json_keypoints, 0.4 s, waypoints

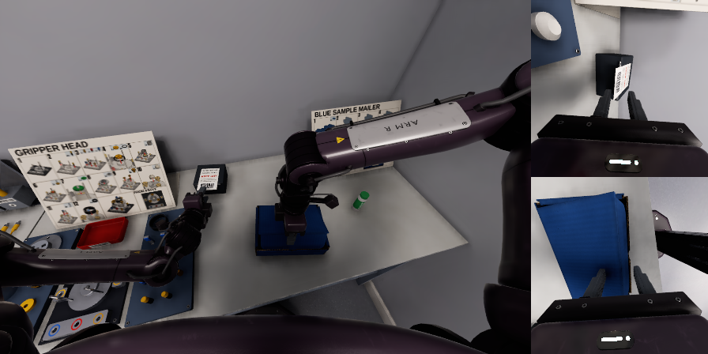R 351 -68 133, -11 0 -99, -99 -2 11, 50. L 504 223 103, 92 7 -38, 38 3 93, 30. Base. Head 0 49. Camera 133 1 626, 66 0 -75, 0 -100 0
{"right": {"points": [364.8, -67.6, 252.7, 386.2, -66.9, 129.5, 316.3, -68.4, 137.5]}, "left": {"points": [393.1, 215.1, 148.5, 513.4, 224.0, 126.5, 494.6, 222.7, 80.3]}, "base": [0.0, 0.0, 0.000], "head": [0.001, 0.852]}

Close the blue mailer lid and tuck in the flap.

{"right": {"points": [332.4, -68.6, 222.7, 378.8, -68.4, 106.0, 304.7, -69.6, 100.2]}, "left": {"points": [393.0, 215.1, 148.5, 513.3, 223.9, 126.4, 494.5, 222.6, 80.2]}, "head": [-0.001, 0.850]}
